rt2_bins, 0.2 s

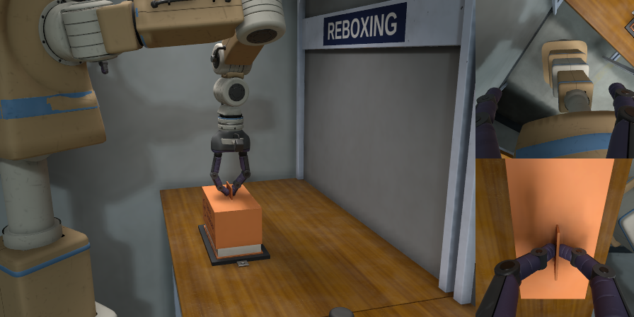R 322 -341 137, -3 2 -100, -76 65 4, 0, tips 0 -5 146, 0 9 146. L 265 100 424, 0 0 -100, 0 -100 0, 126, tips 0 75 146, 0 -74 147. Base. Camera -473 -967 459, 77 59 -24, 60 -80 -2

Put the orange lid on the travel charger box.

0 128 128 125 128 128 128 254 128 128 128 128 128 128 128 128 128 128 128 128 0 128 128 128 128 128 128 128 128 128
